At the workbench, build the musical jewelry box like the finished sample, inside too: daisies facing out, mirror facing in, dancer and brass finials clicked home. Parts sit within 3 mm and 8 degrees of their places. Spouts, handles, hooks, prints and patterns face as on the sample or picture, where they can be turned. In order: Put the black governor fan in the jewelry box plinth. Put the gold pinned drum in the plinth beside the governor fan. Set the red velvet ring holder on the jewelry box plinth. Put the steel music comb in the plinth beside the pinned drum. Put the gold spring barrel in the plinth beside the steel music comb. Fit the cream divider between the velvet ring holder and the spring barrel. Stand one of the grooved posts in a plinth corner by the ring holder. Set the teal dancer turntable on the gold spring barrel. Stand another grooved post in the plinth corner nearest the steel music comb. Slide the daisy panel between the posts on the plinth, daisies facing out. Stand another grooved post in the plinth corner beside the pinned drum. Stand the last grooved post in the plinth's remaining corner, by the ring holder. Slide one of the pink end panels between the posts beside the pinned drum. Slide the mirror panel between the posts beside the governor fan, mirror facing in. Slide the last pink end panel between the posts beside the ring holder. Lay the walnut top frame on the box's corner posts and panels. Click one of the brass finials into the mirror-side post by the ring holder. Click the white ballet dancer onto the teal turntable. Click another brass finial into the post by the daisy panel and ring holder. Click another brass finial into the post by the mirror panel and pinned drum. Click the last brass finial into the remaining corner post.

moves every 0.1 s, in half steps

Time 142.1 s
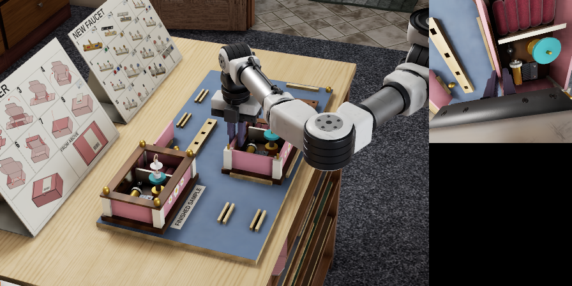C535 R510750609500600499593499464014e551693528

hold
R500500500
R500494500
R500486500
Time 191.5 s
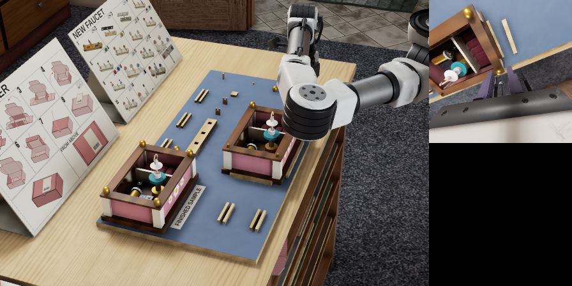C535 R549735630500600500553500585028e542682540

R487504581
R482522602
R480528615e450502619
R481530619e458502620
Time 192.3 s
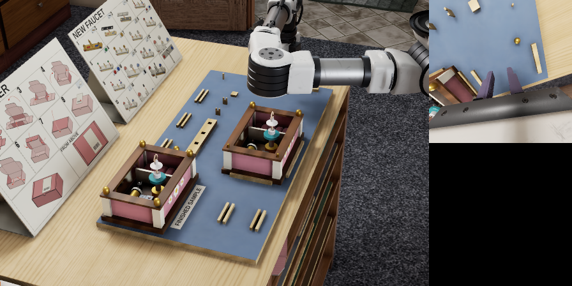C535 R542743672501600499553500585028e527685584

R483534594500498502500e496516592
R488540565e500516563
R494540535e501514534
R496536515e498516512
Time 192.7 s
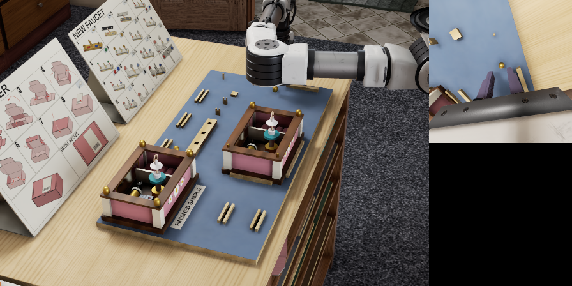C535 R540751687500600499553501585028e527688598

R497518505
hold
hold
hold
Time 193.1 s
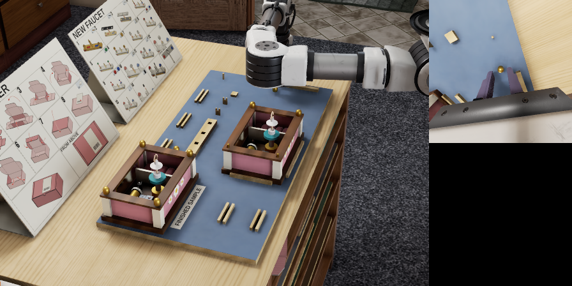C535 R540753687500600499553501585028e527689598

hold
hold
R502508500
R502514502
R500524502500500498500
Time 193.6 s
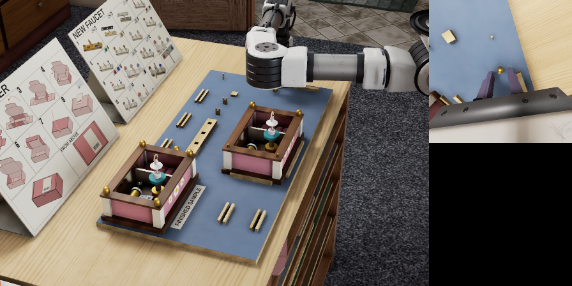C535 R540755687500600499553501585028e527690598

R500526500
R500524498
R500516500
hold
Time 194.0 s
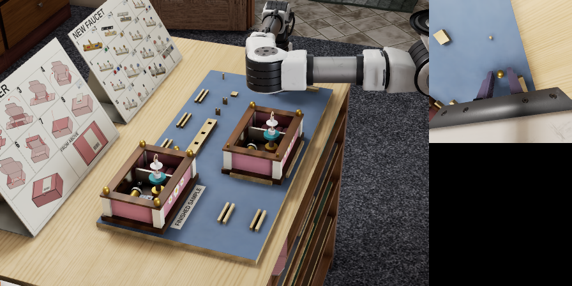C535 R540759687500600499553500585028e527693598

hold
hold
R500500500502500500479
hold
hold
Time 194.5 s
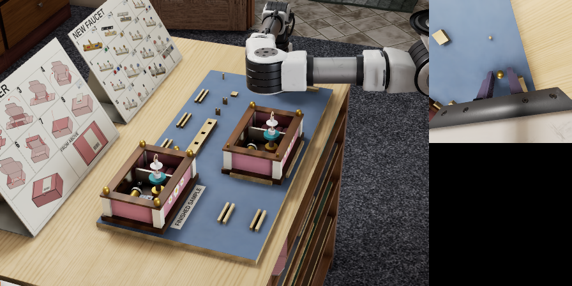C535 R540759687501600500553500585028e527693598

hold
hold
hold
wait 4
R500488500
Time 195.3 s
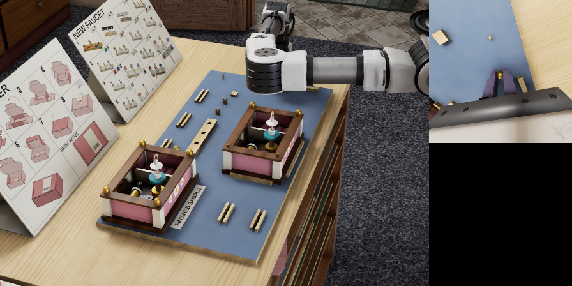C535 R540759687501600500553500585013e527693598

R500474500
R500448498
R497426494
R491406479e499446480
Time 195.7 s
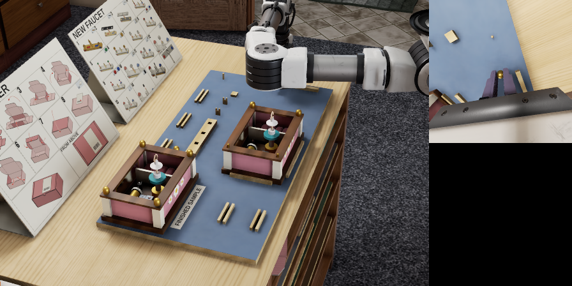C535 R540750687500600500553500585013e527689597

R485406456e501444457
R472428426498500500500e502456423
R463462399e506486398
R455480384e512492385
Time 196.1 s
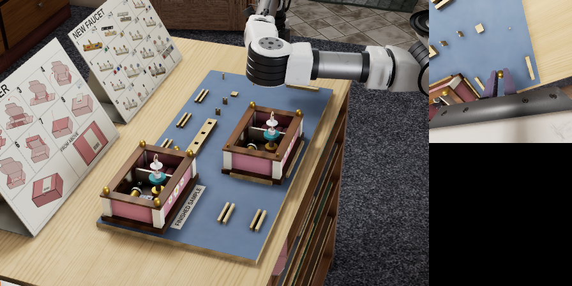C535 R535736674500600500553500585013e527681584

R456494379e519502379
R456498379e527504380
R454500380e535504387
R454500380e542504386
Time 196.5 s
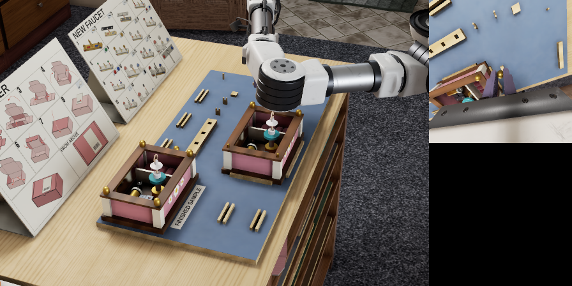C535 R526735650500600500553500585013e532681560

R456498379e548504395
R456498379e553506400
R454498380e558504406
R454498380
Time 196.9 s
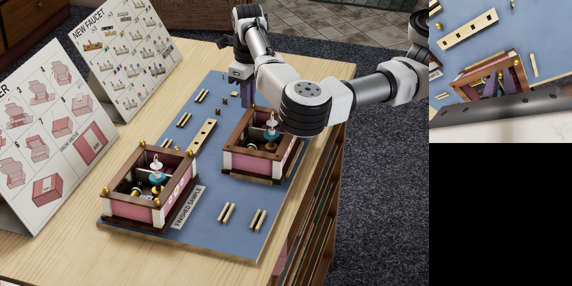C535 R517735626501600500553500585013e542683539

R456498379498502502500
R457498385
R461500393e554500445
R468506414
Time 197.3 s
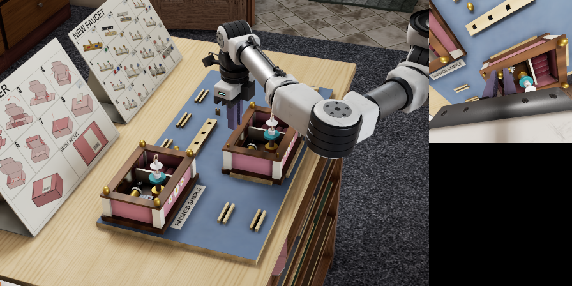C535 R509734603500600500554500584013e554684526

R478514439
R489518467
R494518487
R498510498
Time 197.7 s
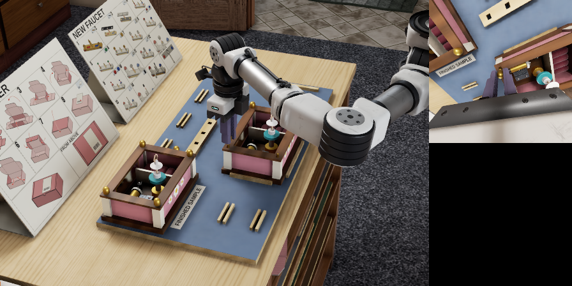C535 R506737595500600499554501584013e558686522

hold
hold
R500500500
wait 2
R500502500
R500506500502498498500
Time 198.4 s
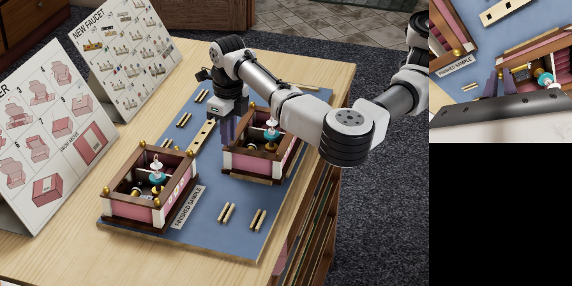C535 R505738595500600499554501584013e558686522

R500510502
R500512502
R500514500
R502514500
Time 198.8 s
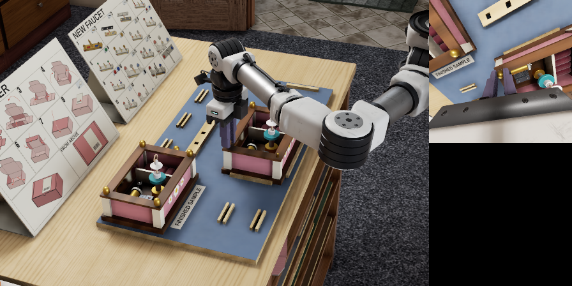C535 R505740595501600500553500585013e558688522

R500512500
R500512500
R500512500
R500516500
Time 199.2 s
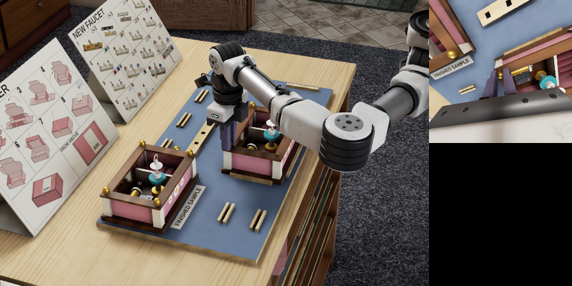C535 R505742595500600500553500585013e558689522

R500520500
R500524500
R498502500500500500500
hold
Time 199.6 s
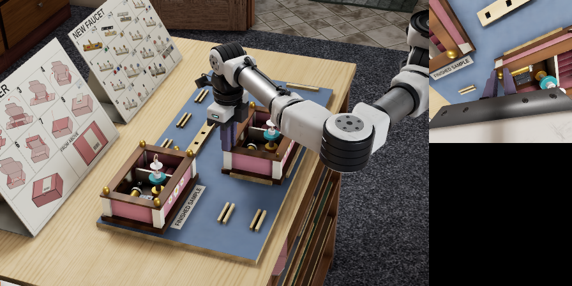C535 R505742595500600500553500585013e558689522

hold
R500502500
hold
R500502500
R500500500
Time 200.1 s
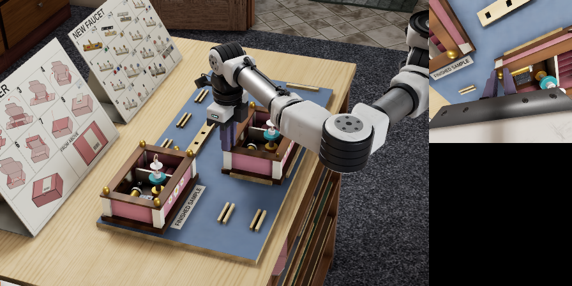C535 R505742595500600500553500585013e558689522

hold
hold
hold
hold
R500500500500500500510
R500500500500500500509
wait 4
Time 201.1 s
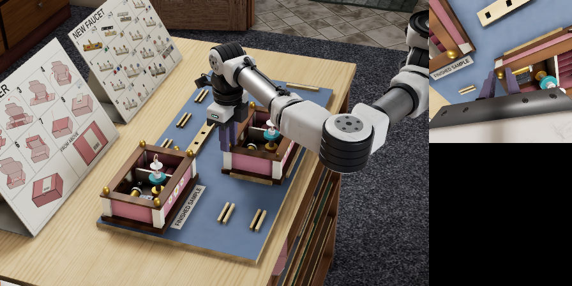C535 R505742595500600500553500585022e558689522

R500496500
R500488500
R498474502500500500507
R493460505500498500500
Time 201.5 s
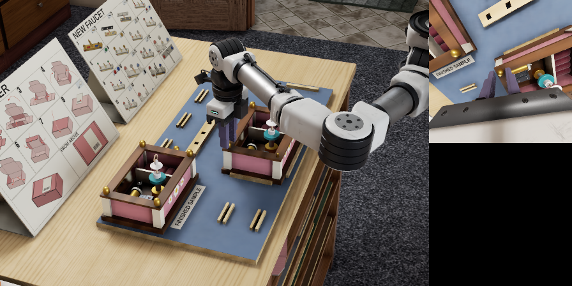C535 R505738595500600500553500585022e558688522

R482464511500496498500
R465484522500492498500
R447512535500488500500e458498541
R431532548500484500500e448506553
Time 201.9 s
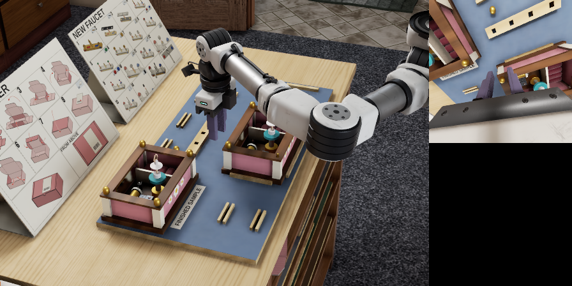C535 R497737600501600500547500588029e553686527

R419542553500482500500e443514564
R414546556500480500500e439518575
R417550554498480502500e445522576
R421542553500482502500
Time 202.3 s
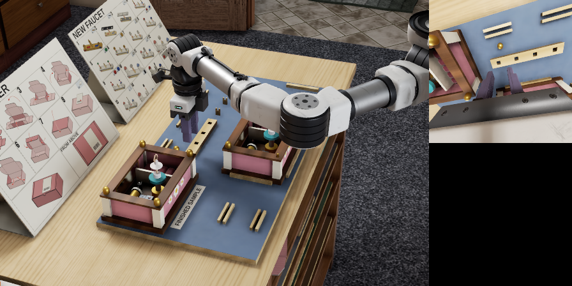C535 R481745611501600500535500594029e541689541

R438540542500486502500
R456538527500490502500
R476532514
R491524506
